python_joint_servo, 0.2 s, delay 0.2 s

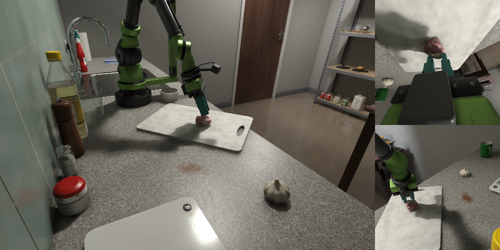R joints -19 20 1 124 27 26 108, 359 183 63, 20 30 -93, -83 56 1, 22. Camera 978 -173 372, -80 37 -46, 42 91 0
arm.servo_j([-0.338, 0.342, 0.018, 2.163, 0.465, 0.459, 1.890])
arm.gripper.move(0.022)

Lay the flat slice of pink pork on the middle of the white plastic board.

arm.servo_j([-0.642, 0.454, -0.228, 1.939, -0.015, 0.836, 2.235])
arm.gripper.move(0.019)
